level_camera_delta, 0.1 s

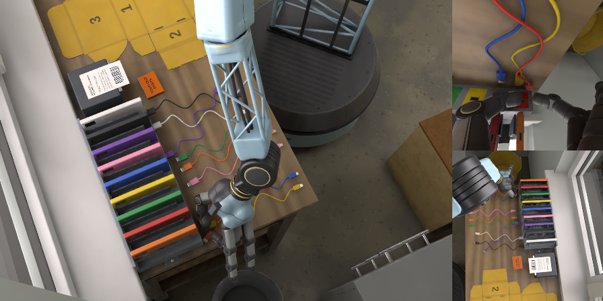R -36 1282 245, -40 84 -36, 58 -7 -81, 17, tips 0 -21 158, 30 124 157, 0 19 160, -30 125 157. Camera 2052, 0 94 34, 100 0 0

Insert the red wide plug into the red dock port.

R504507498501492490499t500501499i500499501m500499500r500501500
